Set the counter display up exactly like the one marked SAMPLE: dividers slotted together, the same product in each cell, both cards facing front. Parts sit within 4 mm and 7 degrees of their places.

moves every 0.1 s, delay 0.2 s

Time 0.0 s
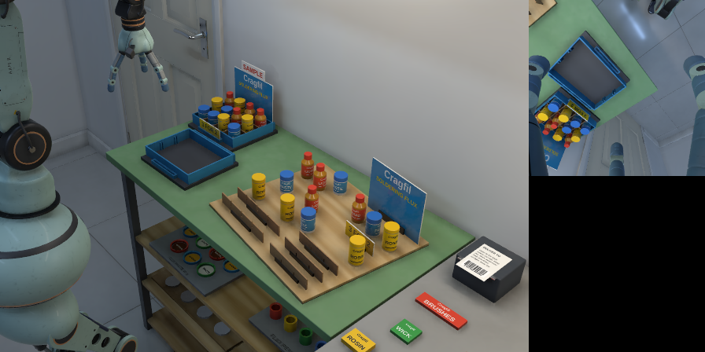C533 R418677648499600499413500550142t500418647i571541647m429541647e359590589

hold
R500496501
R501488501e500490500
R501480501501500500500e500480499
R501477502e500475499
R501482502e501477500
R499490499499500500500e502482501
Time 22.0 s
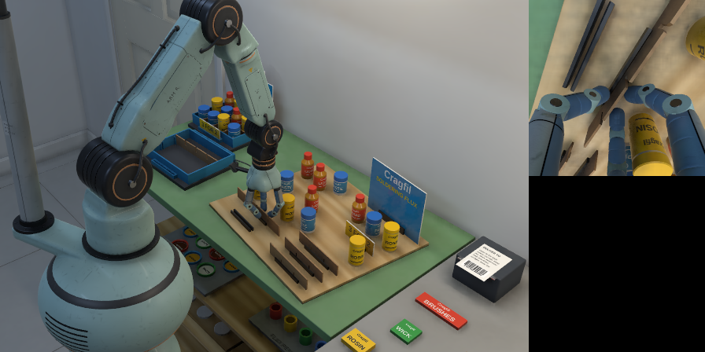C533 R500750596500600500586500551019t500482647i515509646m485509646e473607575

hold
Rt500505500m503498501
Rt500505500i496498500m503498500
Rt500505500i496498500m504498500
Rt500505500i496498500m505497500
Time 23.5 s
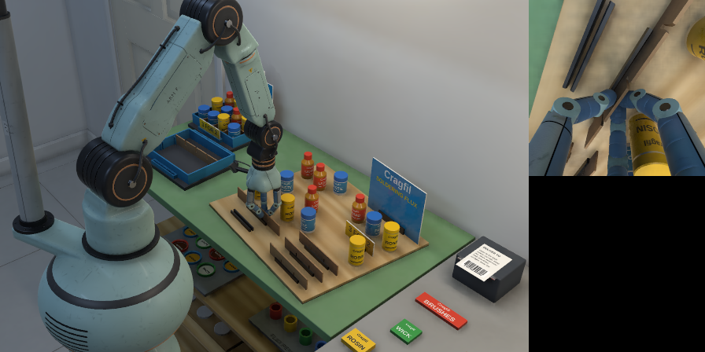C533 R500750596500600500586500551001t500491647i507505645m494505646e473607575

R495479505
R489474512500499500500
R479476524500498500500m510490493
R471481533500498500500
R467487538500497500500
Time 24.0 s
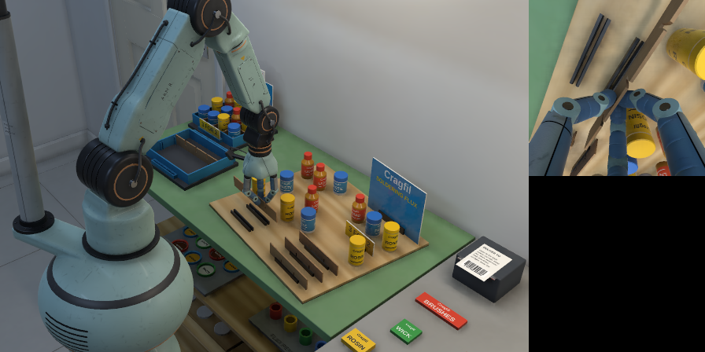C533 R495739602500600500585500552001t500491647i507505646m494505646e465600573

R466492540500497500500
R465496541500497501500
R465498540501497501500i492490493m509489492
R465499540501497501500
R465499540501497501500
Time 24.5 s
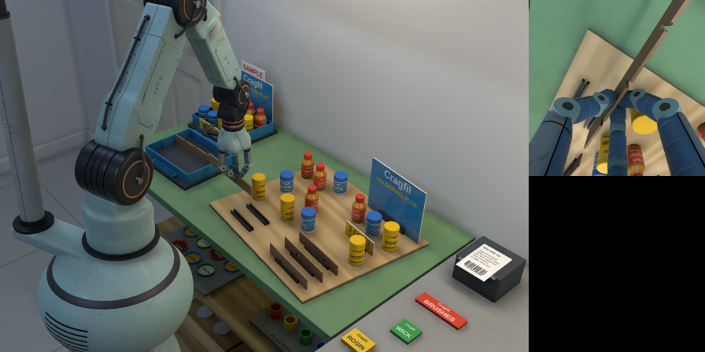C533 R478735624501600500582500557001t500491647i507505646m494505646e453600582

R465500540500497500500
R466501540500497500500
R465501540501497501500
R465501540501497501500t500513493i492491494m508490493
R465502540501497500500
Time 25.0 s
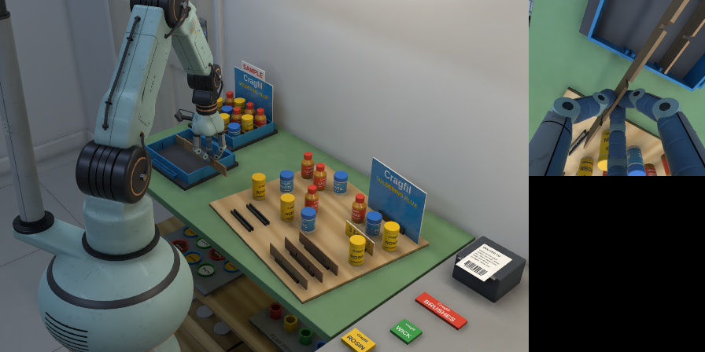C533 R459735646501600500579500561000t500491647i507504645m494504646e443606593

R467504538501497500500
R474508530
R483510520501498501500
R492507510i493490494
hold
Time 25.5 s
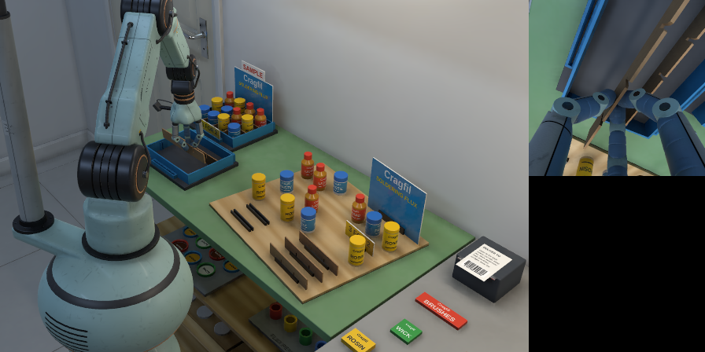C533 R444738664501600500576500565000t500491647i507504645m494504646e436615603

hold
Rm507489494
R500500500500500501500
R501501499499501505500
R502503499498501508500i494490495
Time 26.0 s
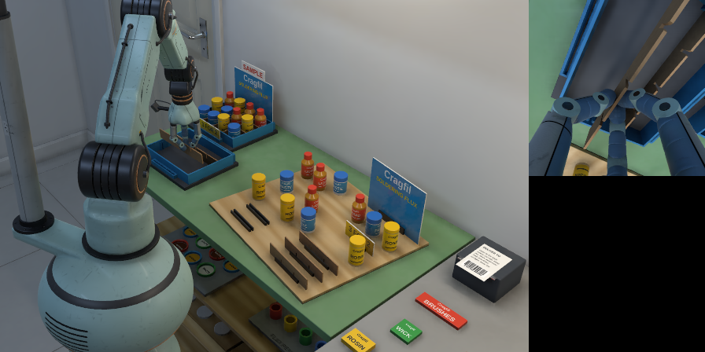C533 R444739665500600500576500565001t500491647i507504645m494504646e436615603

R502505499498501506500
R500506500
R500504500
R500503500
R501503499
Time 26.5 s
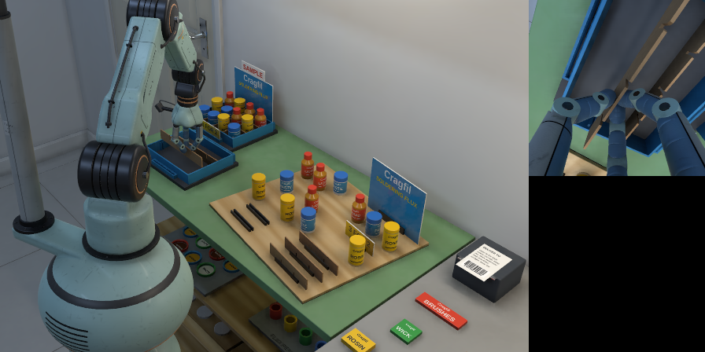C533 R444741665492600498576507564001t500491647i507504646m494504646e438618604

R502503499
R501504499
R500505499499500500500
R500507500499500499500t500514492i495490494m506489494
R500509500499500499500
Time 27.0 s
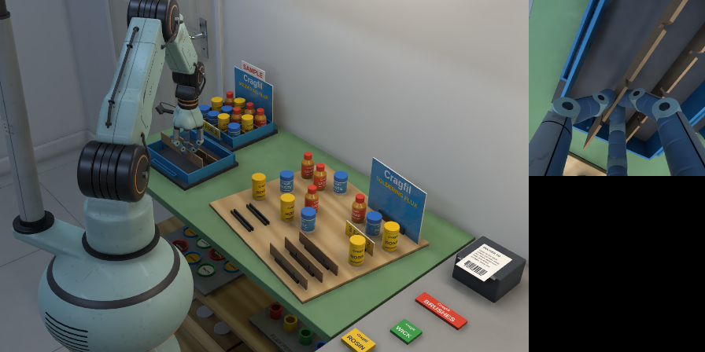C533 R444743665492600498576508564001t500490647i507504646m494504646e439619605

R499510500499500499500
R499511500499500499500
R500510500499500499500
R500508500
R500506500
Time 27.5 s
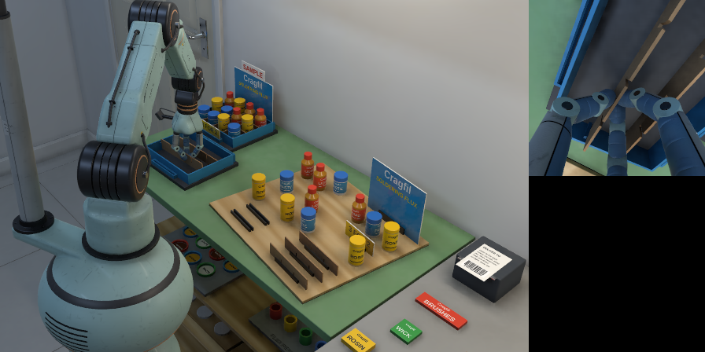C533 R444748665494600496577508564001t500490647i507504645m494504646e438623608

R500504500
R500502500
hold
hold
Rt500507496i497495498m503495497
Rt500499500i499500500m501500500
